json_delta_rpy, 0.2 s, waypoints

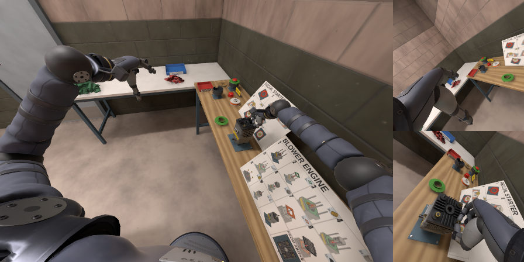R 745 -149 1030, 0 -1 -100, 96 28 0, 1, tips 19 34 107, 19 56 108, 7 45 69, -10 42 62, -22 41 56. L 518 329 1326, 47 -4 -88, -88 8 -47, 96, tips 15 13 123, 24 -106 124, 6 -106 126, -10 -40 66, -22 -39 60. Base. Camera 127 22 1556, 66 19 -72, 27 -96 0

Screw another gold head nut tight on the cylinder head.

{"right": {"position": {"x": 0.1, "y": 0.5, "z": 0.4}, "rotation": {"roll": -0.1, "pitch": 0.0, "yaw": 0.0}, "grip": 0.04, "thumb": {"thumb_x": -8.4, "thumb_y": -1.0, "thumb_z": -0.2}, "index": {"index_x": 7.8, "index_y": 1.7, "index_z": 0.0}, "middle": {"middle_x": 0.0, "middle_y": 0.0, "middle_z": -0.8}, "ring": {"ring_x": 0.0, "ring_y": 0.0, "ring_z": -0.3}, "little": {"little_x": 0.4, "little_y": 0.0, "little_z": -0.5}}, "left": {"position": {"x": 0.1, "y": -0.3, "z": 0.0}, "rotation": {"roll": 0.2, "pitch": 0.2, "yaw": -0.2}, "thumb": {"thumb_x": 0.0, "thumb_y": 0.1, "thumb_z": 0.3}, "index": {"index_x": -0.1, "index_y": -0.3, "index_z": 0.0}, "middle": {"middle_x": -0.1, "middle_y": 0.3, "middle_z": -0.1}, "ring": {"ring_x": -0.1, "ring_y": -0.1, "ring_z": -0.6}, "little": {"little_x": 1.0, "little_y": -0.1, "little_z": -0.4}}}
